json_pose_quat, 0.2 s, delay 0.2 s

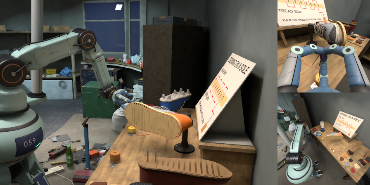R 374 360 163, 85 -53 -3, -49 -76 -43, 0, tips 0 -8 134, 5 3 135, -6 3 134. Base. Camera 875 -725 505, -38 89 -23, 92 39 0
{"arm": {"position": [0.374, 0.360, 0.163], "rotation": [0.040, 0.631, -0.344, 0.694], "gripper": 0.000, "thumb": [0.000, -0.008, 0.134], "index": [0.005, 0.003, 0.135], "middle": [-0.006, 0.003, 0.134]}, "base": [0.000, 0.000, 0.000]}

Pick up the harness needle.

{"arm": {"position": [0.392, 0.361, 0.201], "rotation": [-0.073, 0.526, -0.582, 0.615], "thumb": [0.000, 0.000, 0.128], "index": [-0.006, -0.003, 0.125], "middle": [0.006, -0.003, 0.125]}}
